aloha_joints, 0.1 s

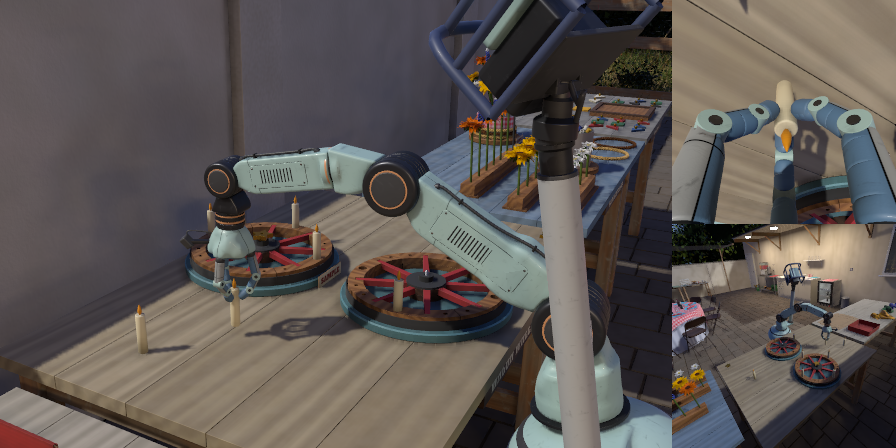R joints -5 41 49 -1 79 96, 627 58 101, 0 0 -100, 0 -100 0, 15, tips 0 -13 146, 14 8 146, -15 9 146. Torso joints 158. Base. Camera -212 1168 753, 45 -83 -34, -88 -48 1
[-0.093, 0.719, 0.852, -0.019, 1.372, 1.669, 0.10, 0.000, -0.013, 0.146, 0.014, 0.008, 0.146, -0.015, 0.009, 0.146, 0.158, 0.000, 0.000, 0.000]

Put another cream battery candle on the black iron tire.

[-0.012, 0.629, 0.973, -0.003, 1.341, 1.587, 0.00, 0.000, -0.005, 0.143, 0.003, 0.003, 0.141, -0.005, 0.002, 0.140, 0.158, 0.000, 0.000, 0.000]
